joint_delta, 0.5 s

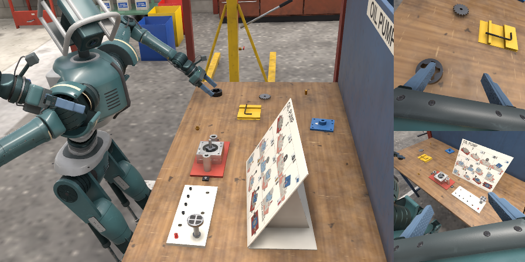R joints 107 126 -41 119 -35 96 -32, 170 -388 1285, 68 47 -56, 68 -68 26, 110. L joints 53 109 -85 118 -122 15 35, 388 499 920, 71 -1 -71, 0 -100 1, 92. Torso joints 401. Base. Camera 692 -1251 1743, -19 84 -51, 98 18 -8

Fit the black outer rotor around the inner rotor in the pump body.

R500500500501500500500500 L400521584454719458300500 B500500500
